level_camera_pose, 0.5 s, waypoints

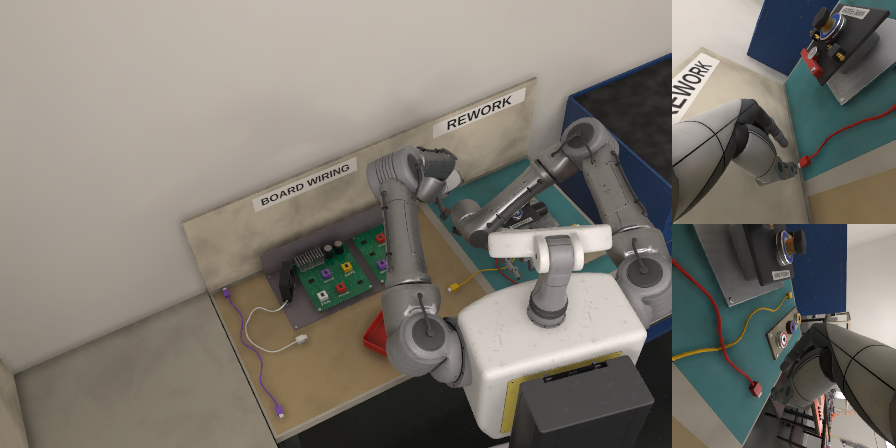R 342 1627 1194, 32 77 -56, 83 6 56, 15, tips 15 29 134, 17 73 135, 7 47 80, -11 43 72. L 153 1609 1467, -20 90 40, -80 9 -60, 15, tips 15 -29 134, 17 -72 135, 7 -47 80, -10 -43 71. Base. Camera 1690, -7 76 65, 100 10 0
R586907549532577444583506556015t500500500i500500500m500500500r500500500 L538902617480590540420509440015t500500500i500500500m500500500r500500500 B500500500

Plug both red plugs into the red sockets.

R584911545534571438588500548015m500500501 L540911622471582549414500449015m500500501
